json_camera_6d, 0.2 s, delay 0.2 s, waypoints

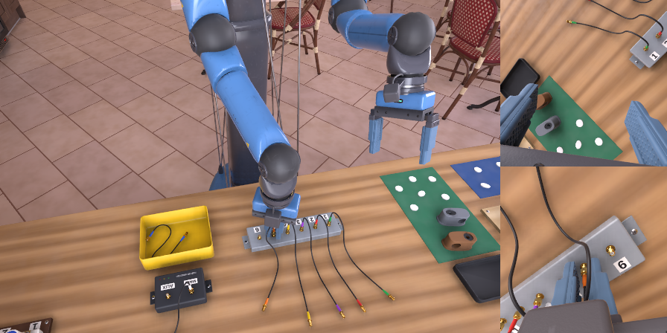R 57 151 762, 1 71 71, -97 -18 19, 14. L 305 -31 665, 6 94 35, -65 -23 72, 94. Camera 688, -1 -70 -71
{"right": {"position": [0.057, 0.151, 0.762], "rotation": [-0.257, 0.687, -0.680, -0.967, -0.176, 0.187], "gripper": 0.014}, "left": {"position": [0.305, -0.031, 0.665], "rotation": [-0.757, 0.267, -0.596, -0.651, -0.229, 0.724], "gripper": 0.094}}

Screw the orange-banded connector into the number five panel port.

{"right": {"position": [0.056, 0.151, 0.762], "rotation": [0.591, 0.568, -0.573, -0.806, 0.427, -0.409], "gripper": 0.014}, "left": {"position": [0.305, -0.030, 0.665], "rotation": [-0.758, 0.270, -0.593, -0.650, -0.241, 0.721], "gripper": 0.094}}
